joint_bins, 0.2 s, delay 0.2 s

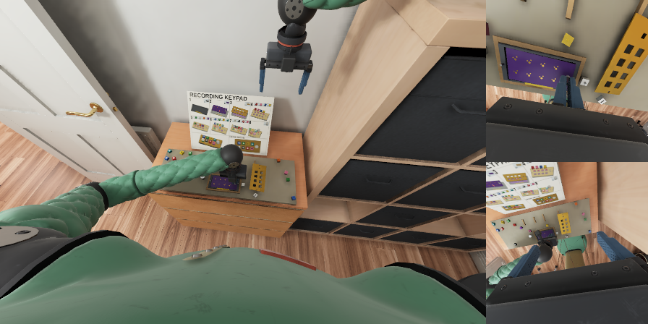R joints 127 30 -125 120 113 -64 74, 637 -62 461, 0 0 -100, 0 -100 0, 110. L joints 29 38 -64 122 41 -96 69, 506 83 53, 2 -2 -100, -2 -100 2, 5. Torso joints 838. Camera 132 8 804, 54 5 -84, 10 -100 0

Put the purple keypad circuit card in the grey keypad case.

128 128 128 128 128 128 128 255 128 127 129 129 128 125 130 0 128
